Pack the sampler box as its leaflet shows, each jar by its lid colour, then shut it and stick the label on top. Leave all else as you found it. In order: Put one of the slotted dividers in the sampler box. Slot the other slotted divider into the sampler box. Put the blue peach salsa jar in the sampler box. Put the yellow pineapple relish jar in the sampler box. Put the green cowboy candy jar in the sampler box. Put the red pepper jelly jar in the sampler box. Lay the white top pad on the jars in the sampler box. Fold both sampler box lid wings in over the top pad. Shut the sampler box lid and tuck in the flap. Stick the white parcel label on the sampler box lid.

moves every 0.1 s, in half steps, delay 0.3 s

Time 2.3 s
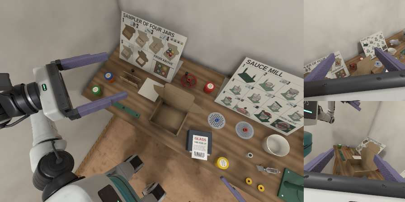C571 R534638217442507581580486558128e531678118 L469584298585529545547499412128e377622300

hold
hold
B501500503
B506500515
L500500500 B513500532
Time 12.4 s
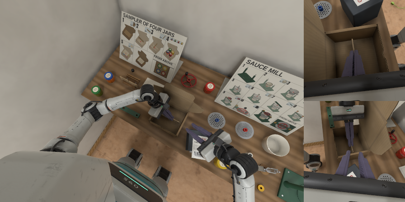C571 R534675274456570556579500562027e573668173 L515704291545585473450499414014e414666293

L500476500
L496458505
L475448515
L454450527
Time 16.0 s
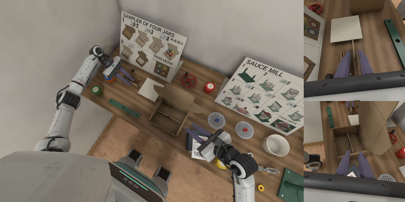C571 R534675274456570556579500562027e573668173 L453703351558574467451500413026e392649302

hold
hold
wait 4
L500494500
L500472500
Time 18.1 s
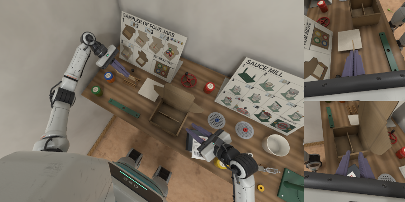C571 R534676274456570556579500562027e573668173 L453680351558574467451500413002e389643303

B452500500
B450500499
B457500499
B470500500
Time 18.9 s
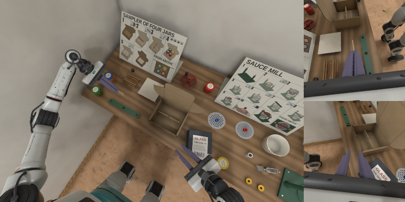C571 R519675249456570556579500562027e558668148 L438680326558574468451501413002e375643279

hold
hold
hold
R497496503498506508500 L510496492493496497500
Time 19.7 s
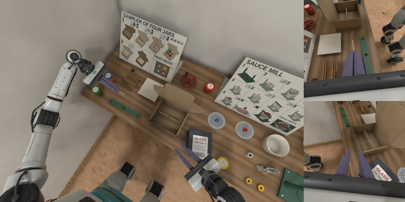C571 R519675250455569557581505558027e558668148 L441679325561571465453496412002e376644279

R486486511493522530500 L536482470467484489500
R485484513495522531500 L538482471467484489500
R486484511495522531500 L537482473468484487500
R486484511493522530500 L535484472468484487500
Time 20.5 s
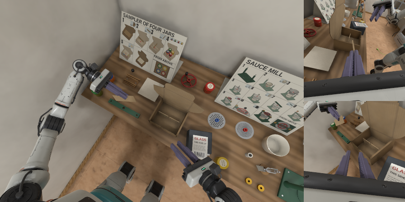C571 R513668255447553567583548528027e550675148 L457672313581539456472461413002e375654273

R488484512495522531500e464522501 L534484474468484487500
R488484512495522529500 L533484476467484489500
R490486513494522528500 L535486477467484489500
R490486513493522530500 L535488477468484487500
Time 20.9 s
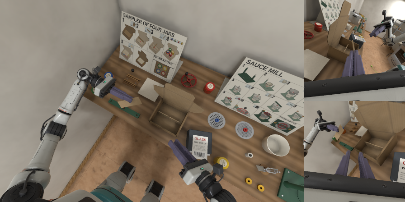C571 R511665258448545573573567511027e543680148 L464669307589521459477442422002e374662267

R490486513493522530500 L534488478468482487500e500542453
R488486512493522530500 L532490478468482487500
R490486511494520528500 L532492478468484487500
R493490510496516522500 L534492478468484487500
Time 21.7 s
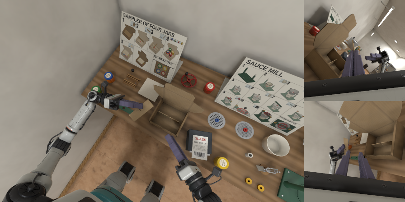C571 R507659263456533584541590486027e529686150 L479664298597489480481415452002e373677248

L532498479468484487500
L532500479467482489500
L532500479469482490500
L532500479470484488500
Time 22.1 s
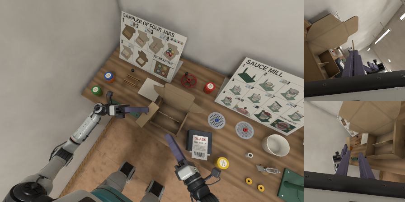C571 R507659263457532584540591486027e528687150 L486664293597477496477407471002e375683236

L531502481468484487500
L531502481467484489500
L532502479467484489500
L529502480470484488500
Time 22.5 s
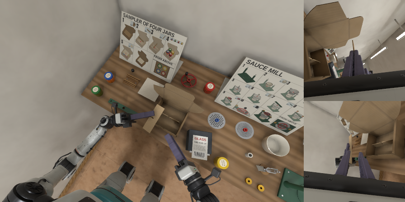C571 R507659263457532584540591486027e529687150 L493664289594470515471405490002e380688223

L528502482472484489500
L522502486476488491500
L516502490483492494500
L507500494490496498500
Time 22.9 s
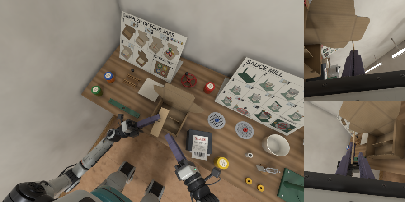C571 R507659263457532584540591486027e529687150 L500664285589468534463407508002e386690210

hold
hold
hold
hold
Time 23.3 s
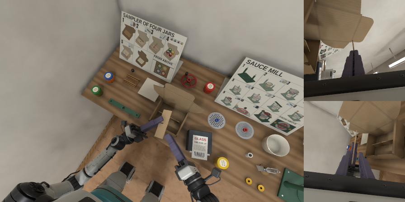C571 R507659263457532584540591486027e529687150 L502664284586469540460409515002e389690205

hold
R491506520
R482514538497500501500
R480516544
R482512538
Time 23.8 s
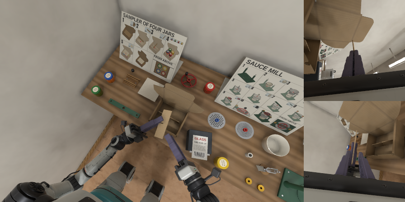C571 R506660264457532584540591486027e528687151 L502664284586469540460409515002e389690206

R490508522 L501500498
hold
hold
R501500498500500500474
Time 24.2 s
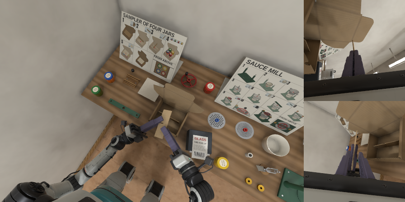C571 R502662272457533584539591485027e526687157 L502664284586469540460409515002e389690206

R500500500
hold
hold
hold
hold
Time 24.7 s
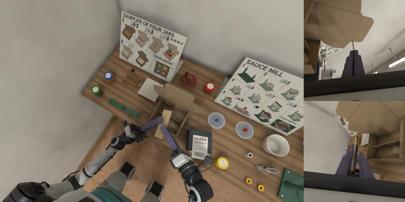C571 R502662272457533584539591485012e526687157 L502664284586469540460409515002e389690205

L500498500500500500528
hold
hold
L500500500
hold
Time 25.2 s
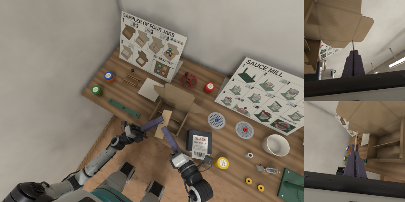C571 R502662272457533584539591485002e526687157 L502665284586469540461409515002e388690206

hold
L496502498
L476510489
R500500500498500499500 L451518482502500501540
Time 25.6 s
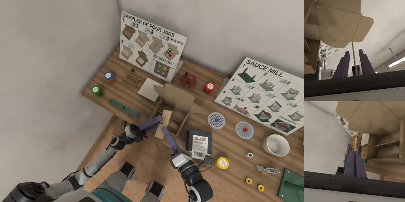C571 R502662272457533584539591484002e526687157 L502664284586469540461409515030e389690206

R501504503495502491500 L435522492507502510540
R503510508492502483500 L433522511511504518540
R502516514489502475500 L443518533515506525540
R504522515487504472500 L452516546517508530527e417472585
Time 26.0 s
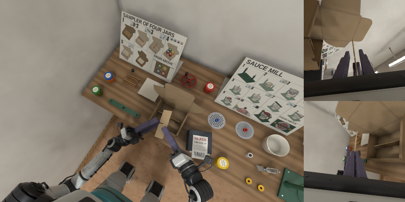C571 R502663272458536584542589483002e526687158 L493668281587471539464408513038e381688201

R506522516486506469500 L456512552520508533500
R508520517485504466500 L455512554520506533500
R508518517485504466500 L453512553518506533500
R506518516484504468500 L453514553518506533500
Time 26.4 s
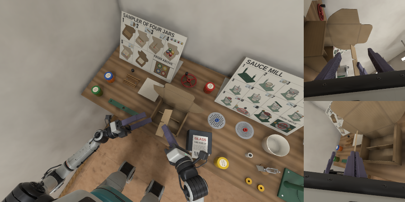C571 R503667275469550581558577474002e530685166 L481671290594486531485401502086e363682218

R507520514484504468500 L452512555520508533500
R507518514486504469500e515472549 L452514555520508533500
R507518514487506467500e526464549 L453514553518506533500
R507518514485504466500e528456553 L453514553519506531500
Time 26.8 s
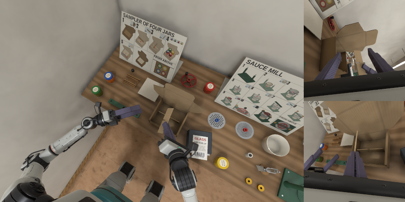C571 R505671279486565574574557464002e533680178 L471674302596506526510401488086e349668235

R508516515484504468500e526452554 L452514555519508531500
R508516515486504469500e519452553 L452514555518508533500
R507518514486504469500e513452552 L451514554520506533500
R508520515486504469500e508450550 L451512554520506533500
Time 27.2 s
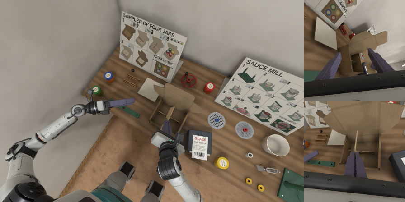C571 R506675282506574567584532456002e538671189 L461677313594526523531409474086e343655246

R511534518487504472500e507454541 L448512555518506533500
R512550521489504477500e508464530 L447512557518506533500
R509552518493502486500e510476516 L450514556520508533500
R506544511e514484504 L450512556520508533500
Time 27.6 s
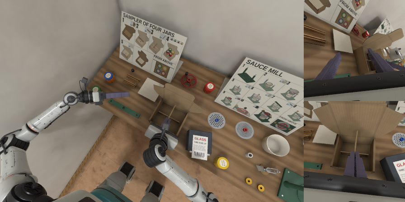C571 R509680286527577558587507451002e540660200 L450679325586545523551424459086e342645254

R505526504e512492499 L448510555520506533500
L448510555518506533500
L449510558518506533500
L449510558520506533500
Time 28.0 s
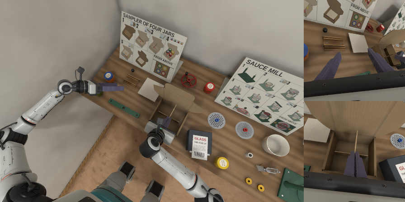C571 R510690288532577556586500450002e543657202 L438682338574562527565445447086e344641259

L447510557520506533500
L447508557518508533500
L449508558518508533500
L450508556518506533500
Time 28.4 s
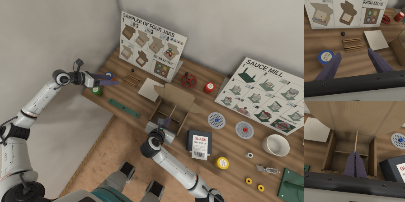C571 R510689288532577556587500450002e543657202 L427684350559574533572471437086e348639264

L459506545515504525500
L472504531511502518500
L483502517
L495500506503500503500
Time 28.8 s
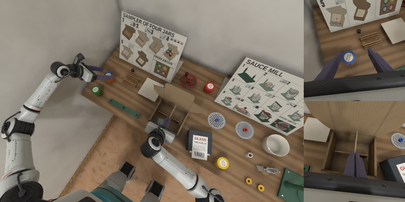C571 R510689288532577556587500450002e543657202 L416686362543581540572495431086e353639269

L500500500
hold
L500502500
R499506502 L502508501
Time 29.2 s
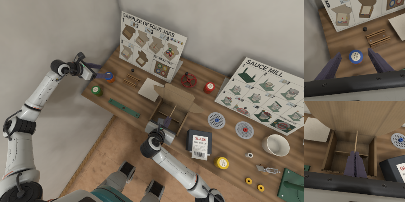C571 R510689288532577556587500450002e543657202 L414686364540582542572501431086e353638269

R501512503498498499500e505490503 L502516501
R499518502e508488502 L502518501
R500518500500500500500e508490502 L504518502
R498520499e506494501 L504518502
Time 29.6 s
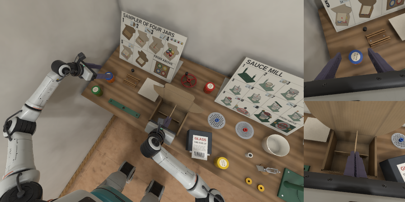C571 R510691289532577555587500450002e543656202 L415687364539582542572501431086e354639269

R497518501e505492503 L504518502
R496516505e502492505 L502518501498500499500
R494516504e499492506 L502518501
R491516505e499492506 L504516502
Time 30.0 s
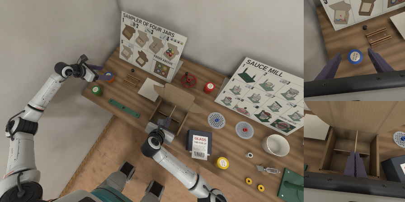C571 R510695289532577556587500450002e544654202 L415691364540582542572500431086e354640269

R492514503e499492506 L504516502
R497518501e503492503 L502516501
R500520500e504492502 L500514500
R500522500e504494502 L500512500
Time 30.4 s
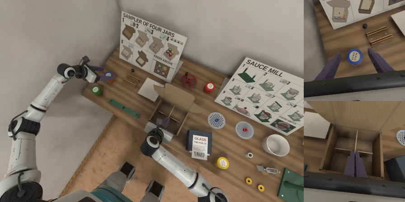C571 R509698290532577555587500450002e544652204 L416695364540582541572500431086e356642269

R500520500e504494502 L500510500
R500516500e503492503 L500510500
R500510500e503490503 L500508500
R500506500e503494503 L500506500
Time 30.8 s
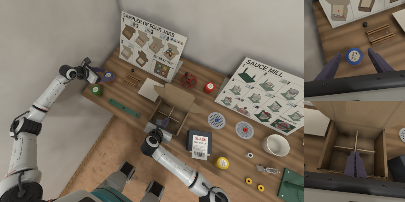C571 R508703290532577556587500450002e545651204 L416698364540582541572500431086e356643269

hold
hold
R500502500500500500524 L499498502500500500460
L500498500500500500460
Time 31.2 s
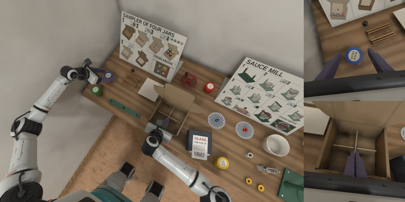C571 R509704290532577555587500450002e545649205 L416699364540582541572500431086e356644269

L500500500500500500460
hold
L500500500500500500460
L501500498500500500490
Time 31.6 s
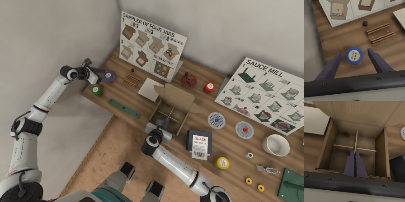C571 R509704290532577555587500450025e545650205 L416699365540582541572500431063e356643269

R500496500 L500496500500500500490
R498476499e506480507 L500472500500500500490
R500452500e513456515 L502442501
R503434499e515452516 L503414499
